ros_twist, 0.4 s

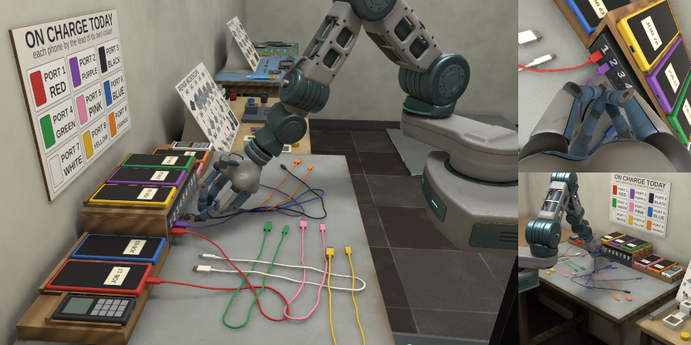R 646 49 54, 65 13 -75, 24 -97 4, 11, tips 0 -20 159, 7 0 158, 0 10 158, -7 0 156. Base. Camera 432 862 530, 11 -90 -42, -99 -12 0

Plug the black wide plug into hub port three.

twist: {linear: {x: 0.029, y: 0.000, z: -0.004}, angular: {x: 0.21, y: -0.06, z: -0.13}}
gripper: {position: 0.000}
thumb: {thumb_x: 0.000, thumb_y: -0.015, thumb_z: 0.010}
index: {index_x: 0.020, index_y: 0.000, index_z: 0.018}
middle: {middle_x: 0.000, middle_y: 0.020, middle_z: 0.017}
ring: {ring_x: -0.020, ring_y: 0.000, ring_z: 0.015}
cmd_vel: {linear: {x: 0.000, y: 0.000}, angular: {z: 0.000}}
